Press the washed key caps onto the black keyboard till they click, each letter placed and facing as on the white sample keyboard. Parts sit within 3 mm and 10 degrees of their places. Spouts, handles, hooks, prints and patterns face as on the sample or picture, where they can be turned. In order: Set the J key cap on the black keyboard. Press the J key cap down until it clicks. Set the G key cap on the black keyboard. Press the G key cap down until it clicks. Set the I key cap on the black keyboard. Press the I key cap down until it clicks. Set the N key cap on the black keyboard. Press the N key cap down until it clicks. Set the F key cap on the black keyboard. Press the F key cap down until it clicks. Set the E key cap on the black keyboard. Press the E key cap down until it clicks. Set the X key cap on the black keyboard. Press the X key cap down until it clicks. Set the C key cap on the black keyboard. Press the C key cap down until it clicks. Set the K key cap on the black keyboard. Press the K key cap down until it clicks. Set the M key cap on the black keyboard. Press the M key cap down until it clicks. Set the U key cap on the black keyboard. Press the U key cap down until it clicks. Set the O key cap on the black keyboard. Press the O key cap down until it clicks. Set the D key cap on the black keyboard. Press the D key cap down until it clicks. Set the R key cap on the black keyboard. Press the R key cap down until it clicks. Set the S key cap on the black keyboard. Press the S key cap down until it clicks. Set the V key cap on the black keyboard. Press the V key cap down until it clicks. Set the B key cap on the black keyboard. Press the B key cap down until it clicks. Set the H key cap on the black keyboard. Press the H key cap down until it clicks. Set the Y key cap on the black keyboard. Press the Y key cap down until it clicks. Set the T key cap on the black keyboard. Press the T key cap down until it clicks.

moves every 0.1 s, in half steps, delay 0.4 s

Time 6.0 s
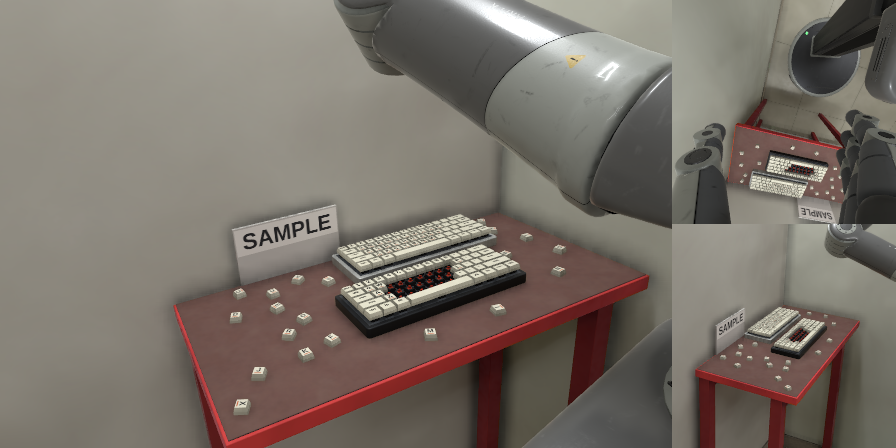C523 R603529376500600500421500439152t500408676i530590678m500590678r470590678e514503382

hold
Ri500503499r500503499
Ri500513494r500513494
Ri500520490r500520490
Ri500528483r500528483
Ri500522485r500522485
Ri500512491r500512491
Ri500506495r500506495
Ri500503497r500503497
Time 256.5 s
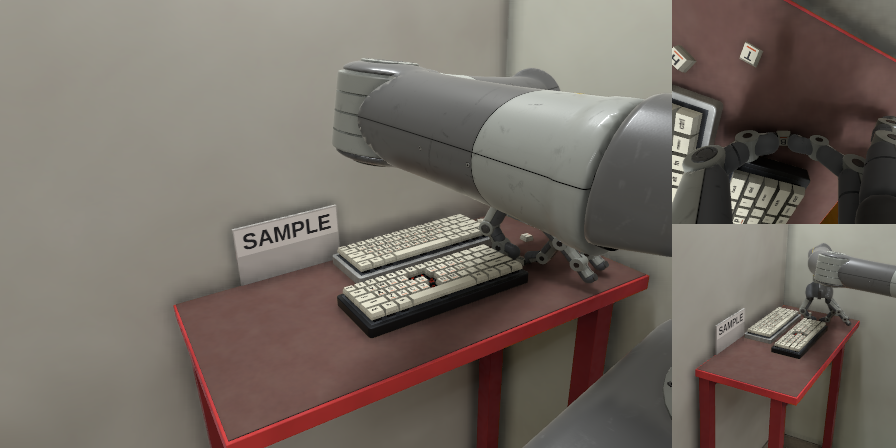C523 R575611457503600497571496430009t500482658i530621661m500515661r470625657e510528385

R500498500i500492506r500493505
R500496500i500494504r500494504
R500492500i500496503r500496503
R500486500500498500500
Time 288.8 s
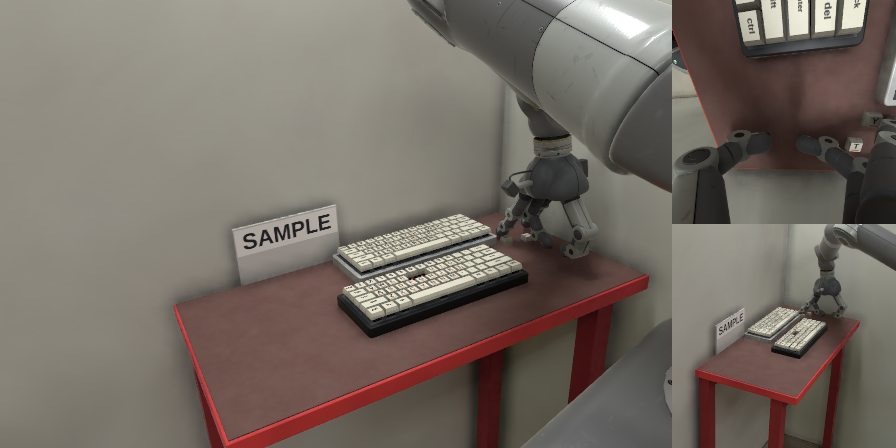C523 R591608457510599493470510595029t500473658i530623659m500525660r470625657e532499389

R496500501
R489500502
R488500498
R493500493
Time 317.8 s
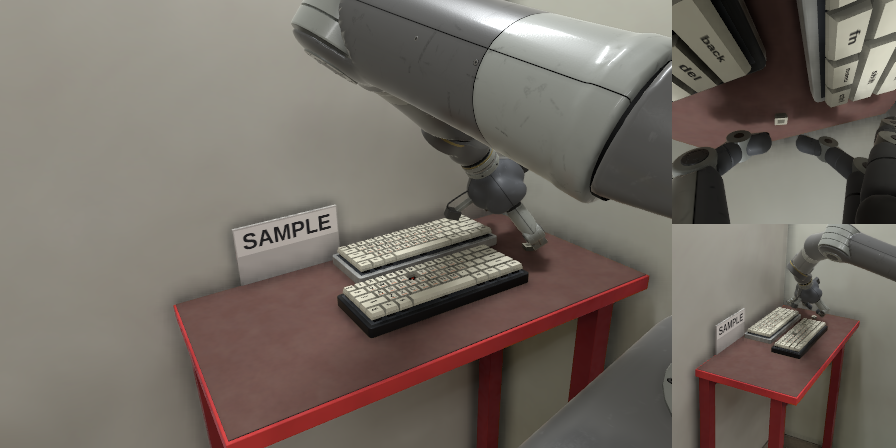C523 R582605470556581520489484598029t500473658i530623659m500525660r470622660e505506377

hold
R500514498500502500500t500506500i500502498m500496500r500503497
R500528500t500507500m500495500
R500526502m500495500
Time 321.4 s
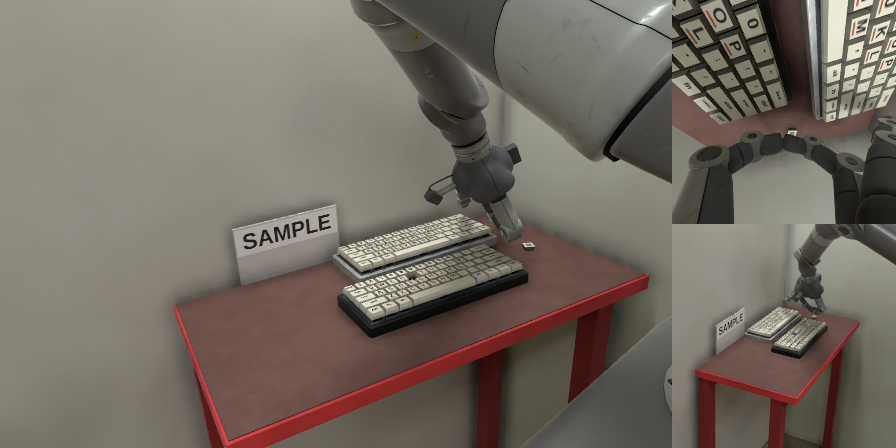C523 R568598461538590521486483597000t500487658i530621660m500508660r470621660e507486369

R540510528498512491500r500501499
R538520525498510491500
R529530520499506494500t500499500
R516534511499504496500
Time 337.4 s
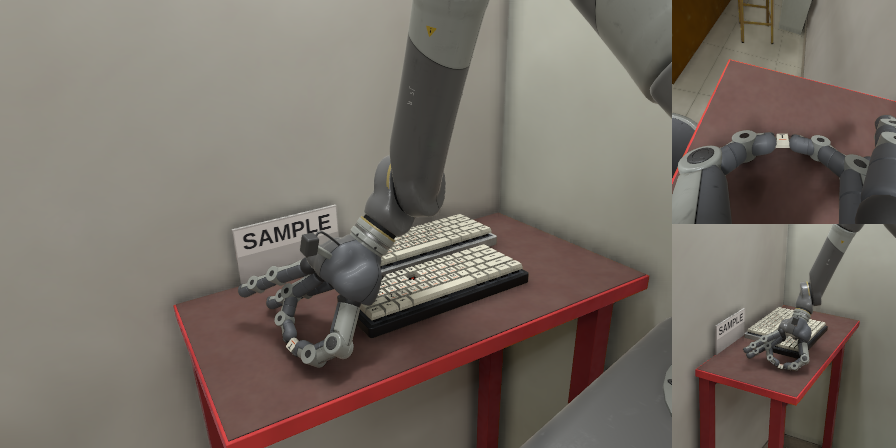C523 R476610400435572475449483584015t500479658i530618662m500516660r470618663e537472374

Rt500501500m500499500
Rt500499500m500501500
Rt500497500m500502500
Rt500496500m500504500
Rt500495501m500505500
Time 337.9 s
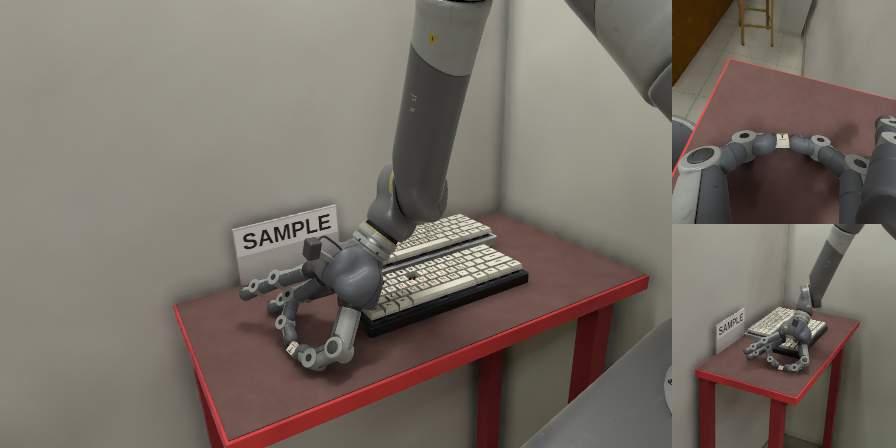C523 R476611400434571474449483585014t500479658i530618662m500516660r470618663e538474376

Rt500493500i500503498m500507500r500503497
Rt500493501i500505496r500505496
Rt500493501i500505496r500505495
Rt500495501r500504497
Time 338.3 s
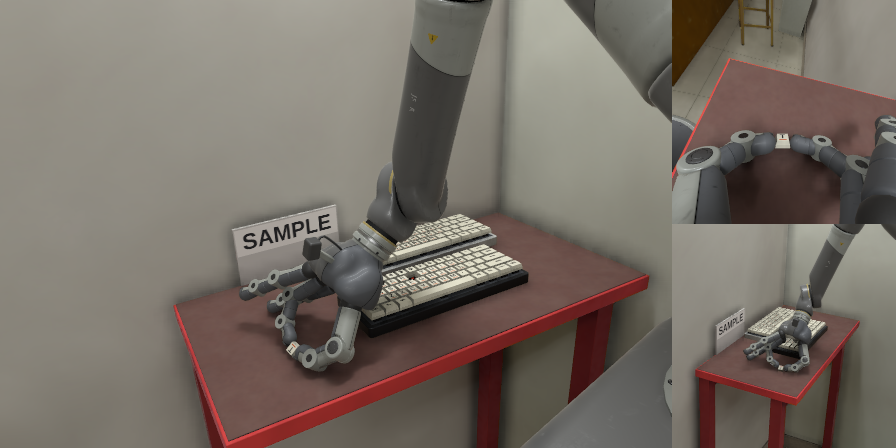C523 R476611400434571474449483585018t500477658i530618662m500518660r470618663e538474376

Rr500501499
Ri500501499r500505496
R500498500r500504497
R500486500502500498500r500502498
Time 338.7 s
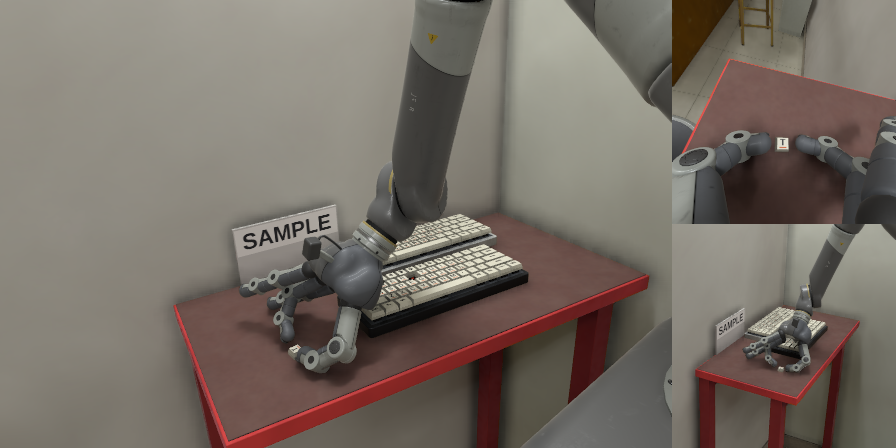C523 R476611400434571474449483585030t500472657i530623659m500525660r470623658e538474376

R500474500503500496500t500499501i500502498
R498472498504502487500t500503500
R498480498508504477500t500504500r500502498
R496488499511504472500
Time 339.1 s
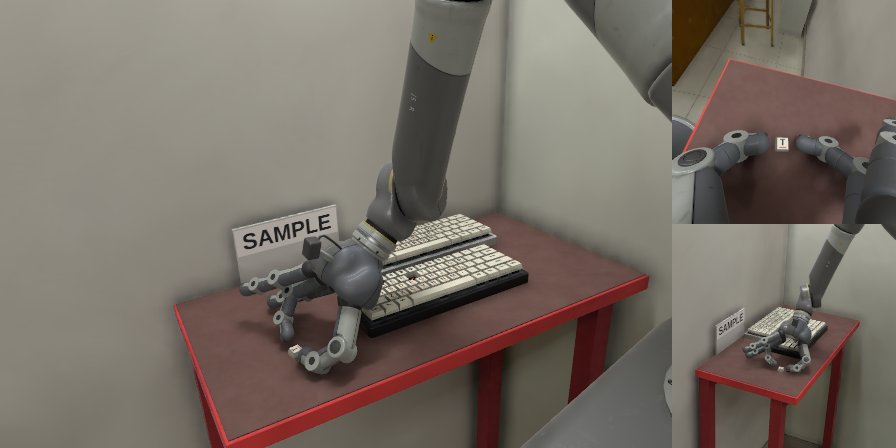C523 R476611400434571474449484585032t500470658i530623658m500525660r470624657e538474376

R498494498514504470500
R498496500514504470500
R496496499514504470500
R496496499512504468500
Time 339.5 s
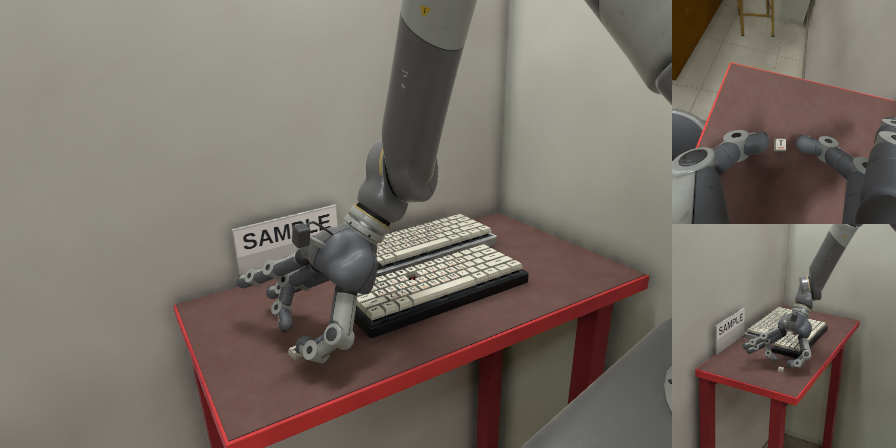C523 R476606400441578478449485585031t500471658i530623659m500525660r470622659e534466368

R496496497512504468500
R496496497514502468500
R496498499514502470500
R496498501513502472500
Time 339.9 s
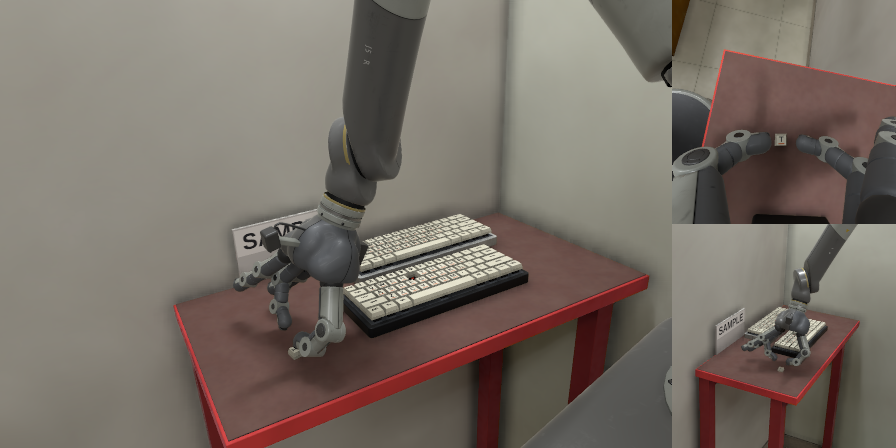C523 R476605400459590488449488585030t500472658i530623659m500525660r470622659e524460357

R496498499511500476500
R498498498508500479500
R500500500507500485500
R500500502503500492500
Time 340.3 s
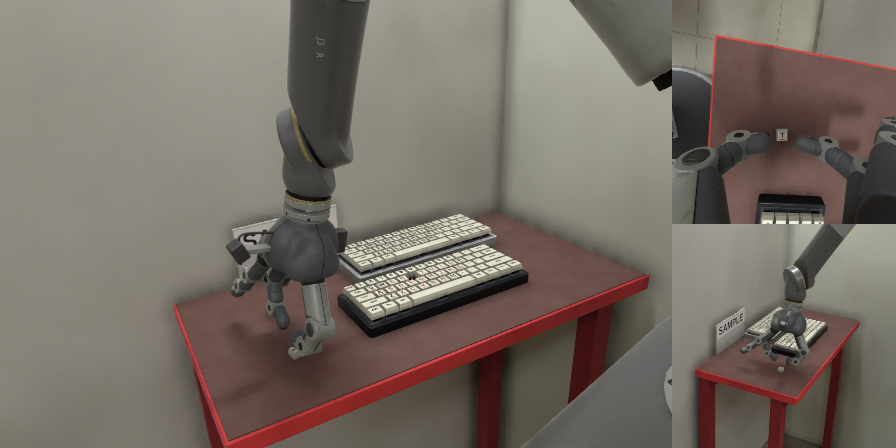C523 R476604400481598497449492586030t500472658i530623659m500525660r470622659e512459344

R500500500501500496500
hold
hold
hold
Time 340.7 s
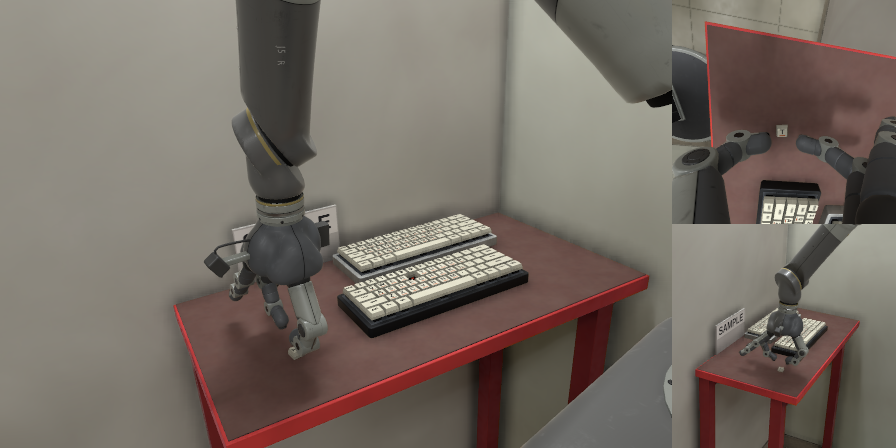C523 R475604400495600504448494585030t500472658i530623659m500525660r470622659e502461336

R502488500
R502478500
R506486503500496500500
R508502503498490500500
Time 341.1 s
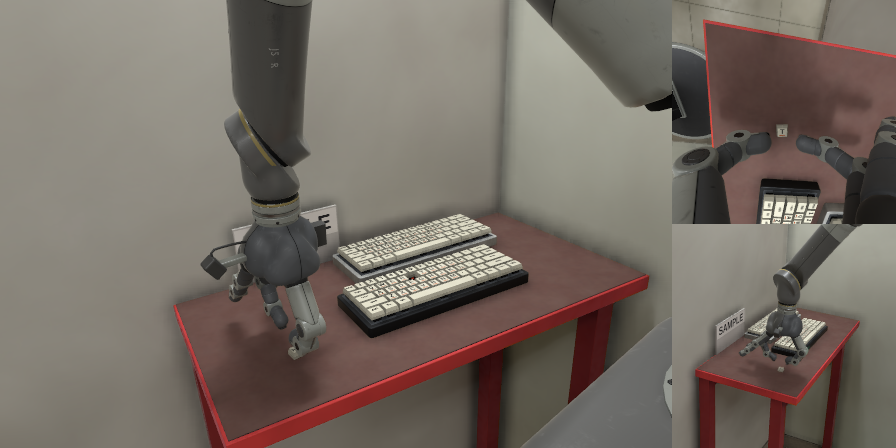C523 R475604400497600504448495585030t500472658i530623659m500525660r470622659e501462335

R506520503e490512510
R502530502e484518509
R500522500e490512508
R502510500e497504504
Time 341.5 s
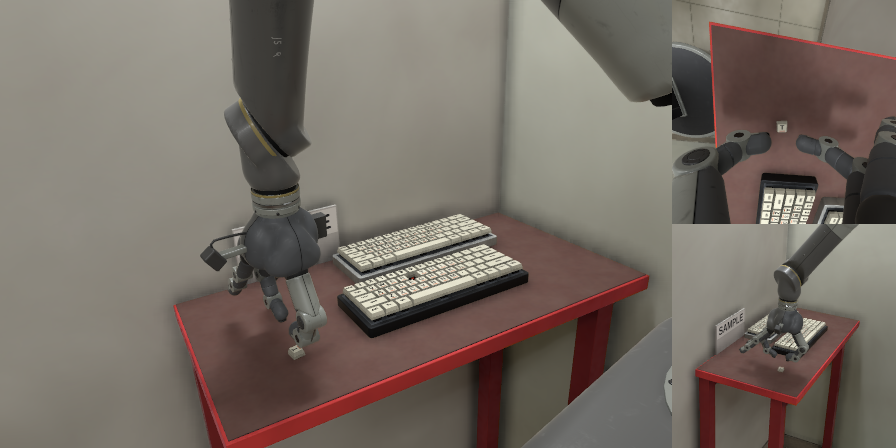C523 R476601400497600504447495585030t500472658i530623659m500525660r470622659e503460334

R500502500
hold
hold
hold
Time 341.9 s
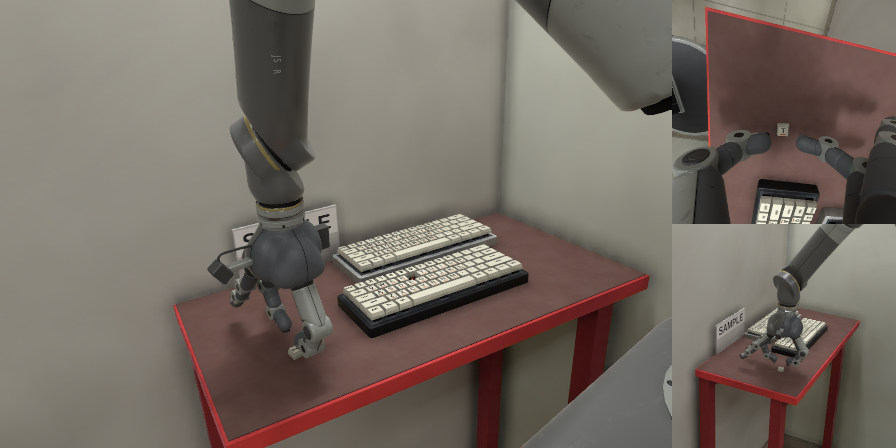C523 R477606400497600503445496583030t500472658i530623659m500525660r470622659e501463336

R500514500t500503500i500502498m500495500r500502498
R498528502t500511500m500488500
R498526502
R500514500t500510499m500494499
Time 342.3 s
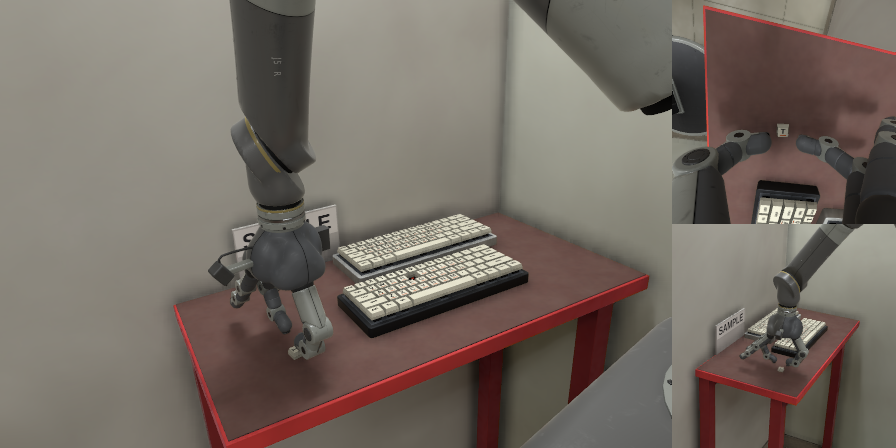C523 R477606400497600503445496583030t500472658i530623659m500525660r470622659e501463336

Rt500498499m500498499
R500502500t500498499i500499500m500497498r500500499
Rt500498499i500498502m500496499r500498501
Ri500497502r500498502
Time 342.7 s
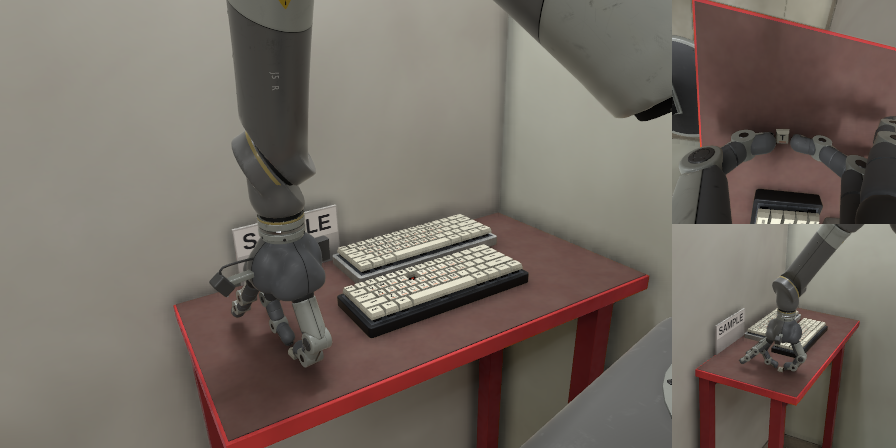C523 R476611401497600503445496583013t500480658i530622659m500516661r470622660e499466338

Rt500501499i500499501m500497499r500499500
Rt500502499m500497499
Ri500501499r500501499
hold
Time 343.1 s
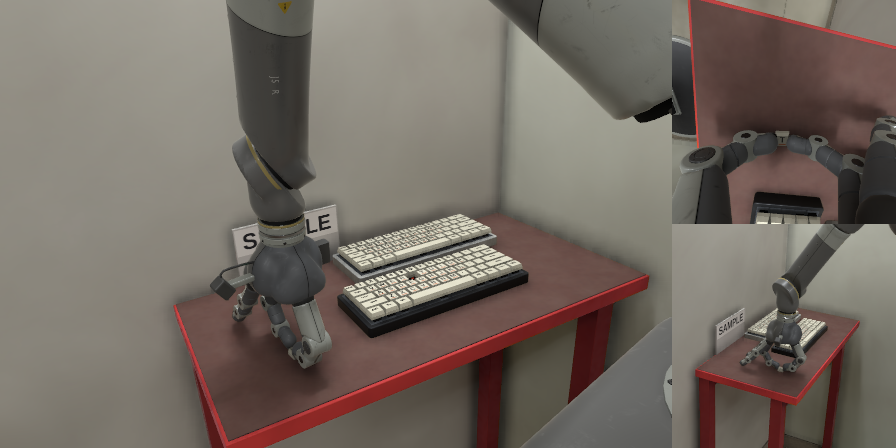C523 R476611401497600503445496583010t500480658i530619662m500513659r470618663e499466339

hold
R502498500i500498501
R502496500
R500492500i500496502
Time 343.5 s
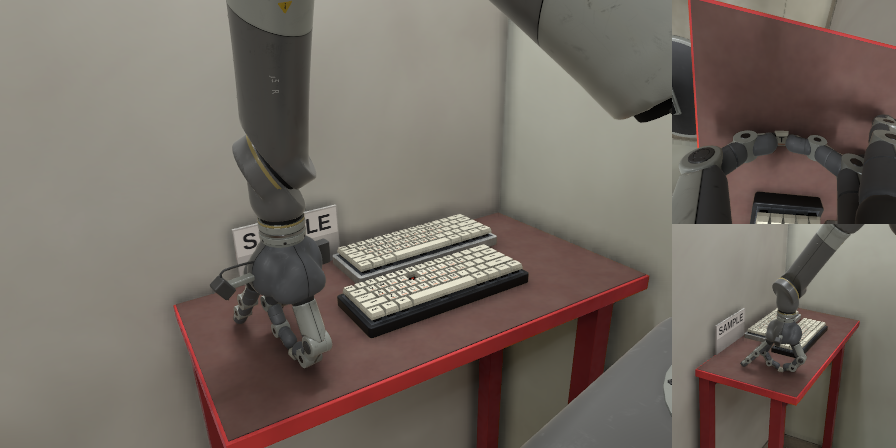C523 R476611400497600503445496583009t500480658i530617664m500512660r470613667e499466339

R500486500i500496503
R504470503500504500500
R509456508500510500500
R523452518500524500500
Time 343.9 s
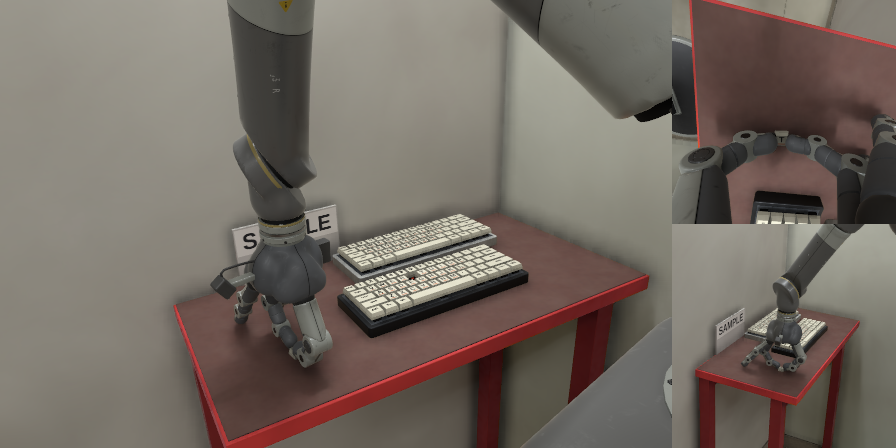C523 R476611401497600503445496583009t500480658i530614665m500512660r470613667e499466339

R537456529500538498500
R550472538500552498500
R557488545502560500500
R560498548502564500500
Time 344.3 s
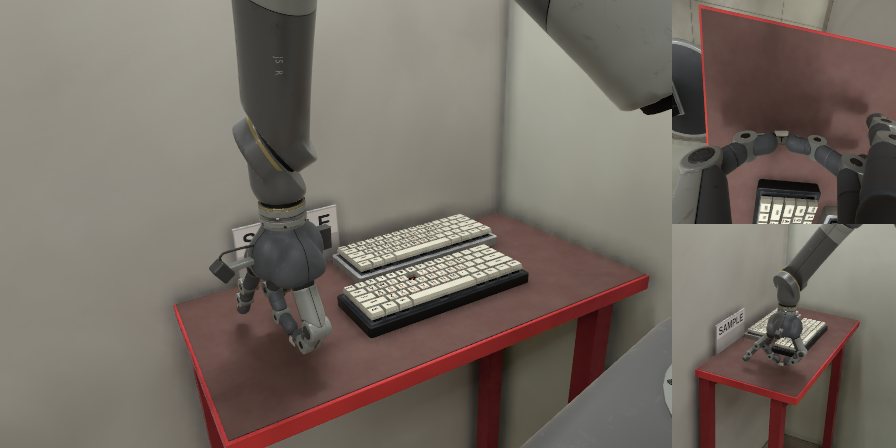C523 R477605401497600504448496585009t500480658i530611668m500512660r470613667e501463336

R562500548500564500500
R560500548500564500500
R560500548502564498500
R560500548502564498500e480530521
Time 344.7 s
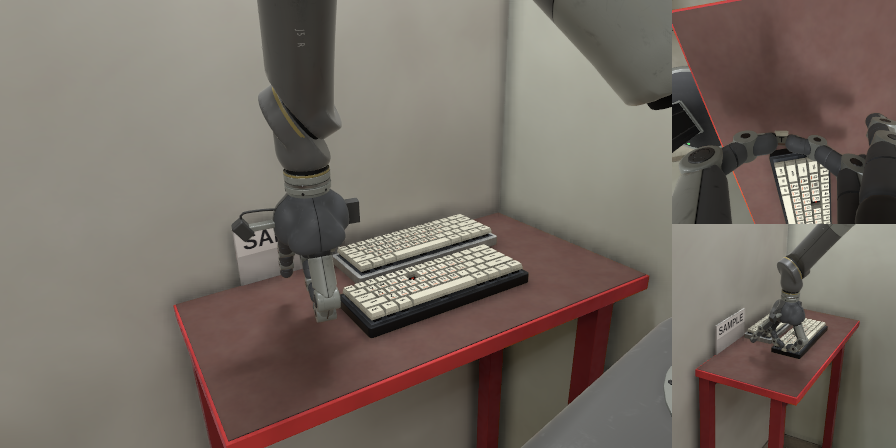C523 R488598409499600505482495598009t500480658i530611668m500512660r470613667e503461336

R560500548502564498500e481534527
R562500548502564498500e486534530
R560500548502562498500e488536532
R553504542502556500500e490538535
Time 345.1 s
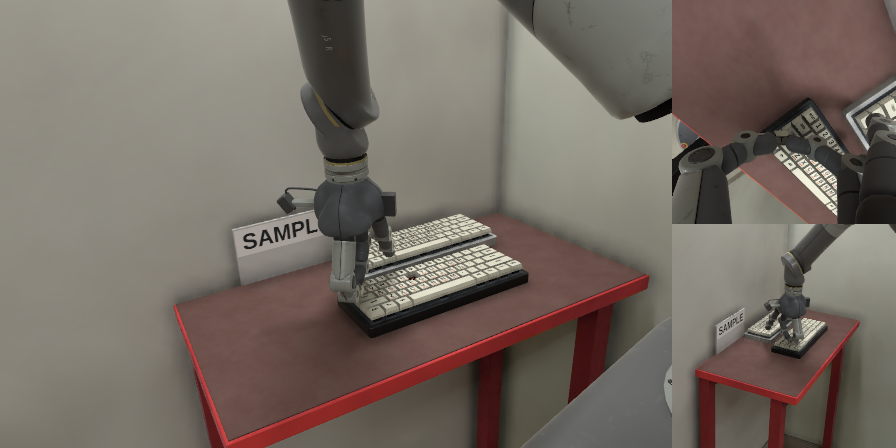C523 R501598420502600505532495595009t500480658i530610668m500512660r470613667e500466340

R546508537502548500500
R534512527500534498500
R521516516500522498500
R511514508502510500500
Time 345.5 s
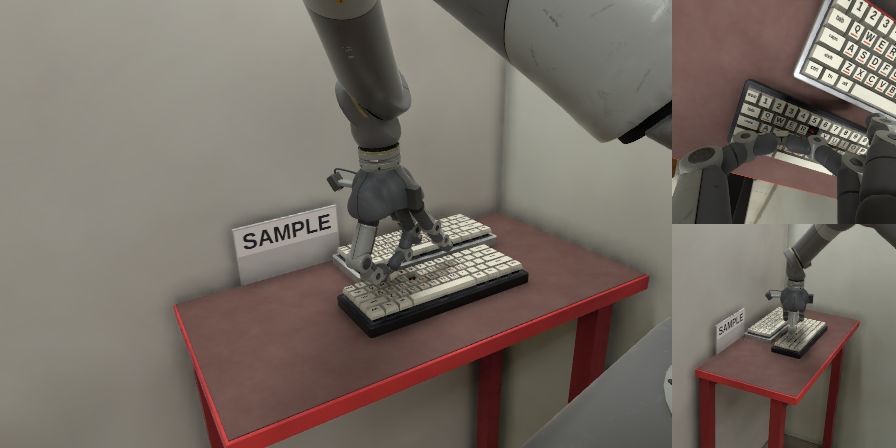C523 R515598430505600504573493568009t500480658i530610668m500512660r470613667e497473347

R504508501
R500502498500500500500
hold
hold
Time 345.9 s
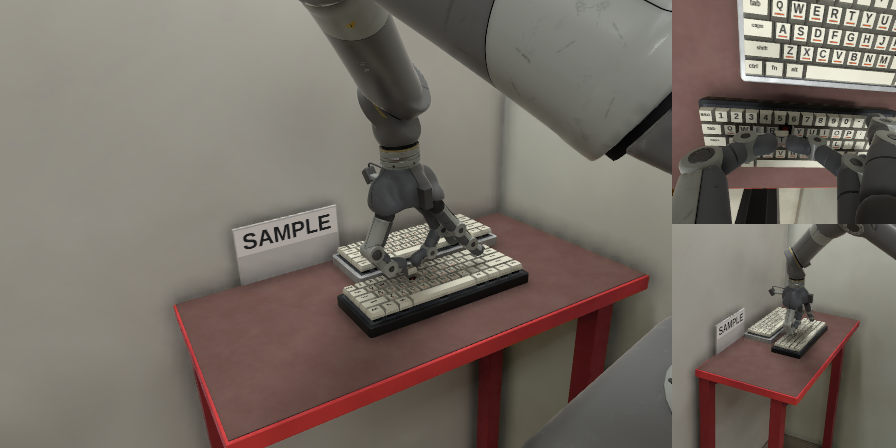C523 R522601437507600503589493545009t500480658i530610668m500512660r470613667e496480353

hold
R504500503
R503502505
R503504505
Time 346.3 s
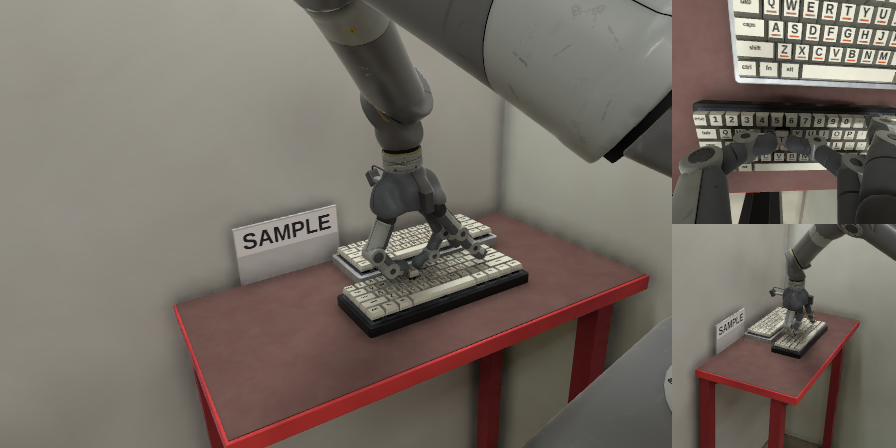C523 R523602437506600503590493543009t500480658i530610668m500512660r470613667e496481354

R500506502
R500506500
R500506500
hold
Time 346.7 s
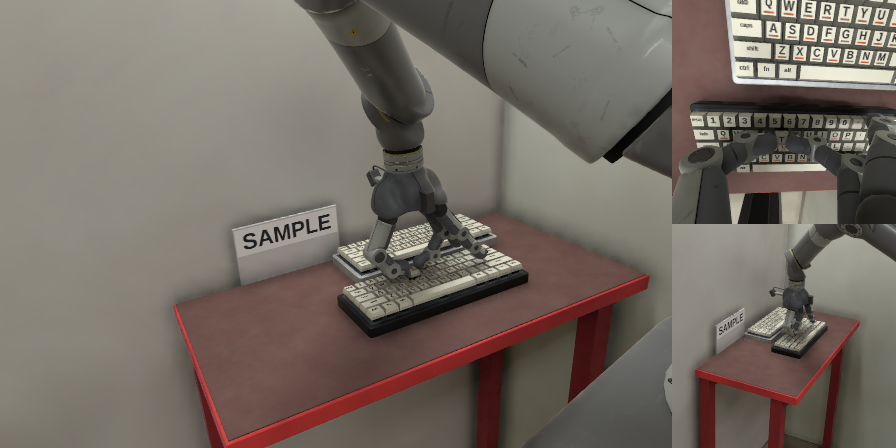C523 R523602437506600503590493543009t500480658i530610668m500512660r470613667e496481354

hold
hold
Rt500501500m500498499r500502499
R500502500t500501500m500499500r500501500
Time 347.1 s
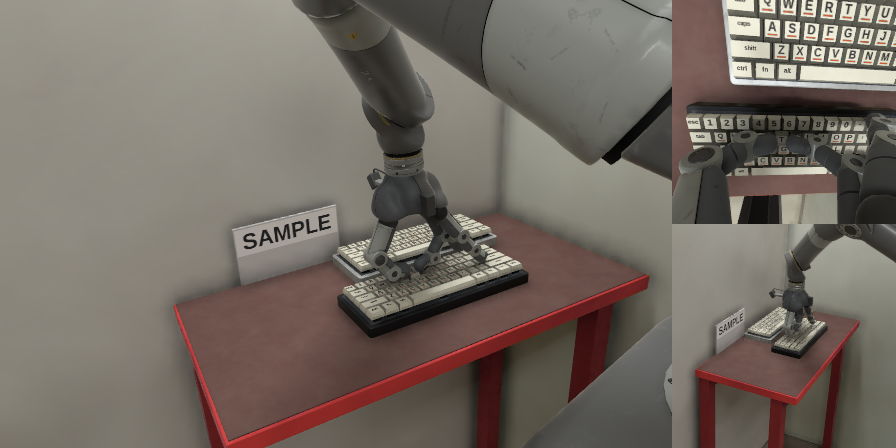C523 R524604437506600503590493543009t500480658i530610668m500512660r470613667e496482355

Rt500498500m500502500
Rt500497500m500503500
R500498500t500495500m500505500
Rt500491501i500504497m500510500r500503497
R500496500503502496500t500493500i500509493m500510500r500508494
R502492500504502491500t500497500i500511492r500510492
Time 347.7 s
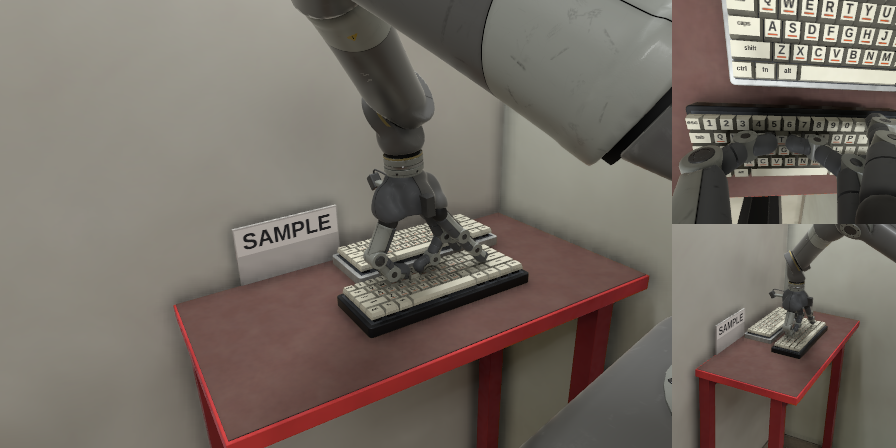C523 R523604437506600503590493543009t500480658i530610668m500512660r470614666e496482355

R502492500504500491500i500509493
R502494500503500492500t500501500i500506495r500508493
hold
R500498500500500498500i500502498
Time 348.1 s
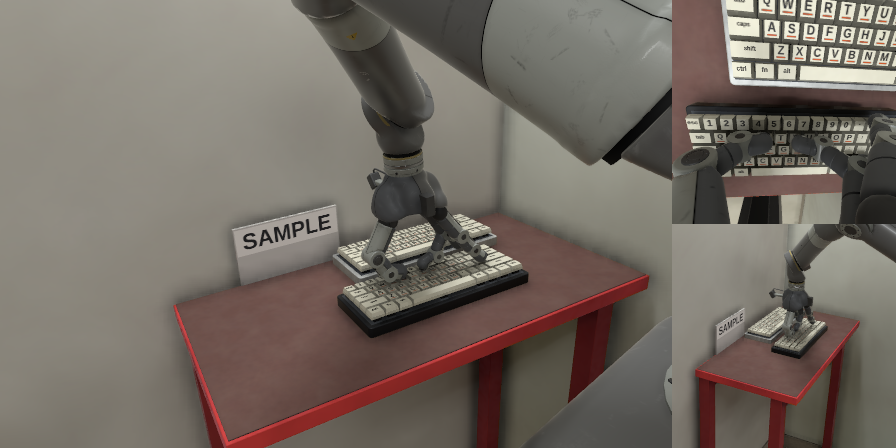C523 R524603438507600504590492543025t500473658i530614666m500521660r470613667e495482354

R500500500r500503497
hold
hold
hold
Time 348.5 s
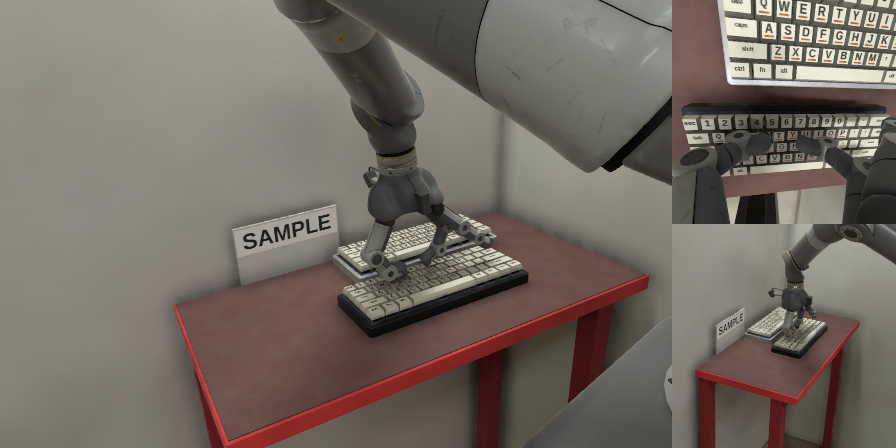C523 R524602438513599506589486542029t500473658i530623658m500525660r470622659e492483352

R513500504
R527500509r500504496
R524502511
R515504507
R506510501500500498500
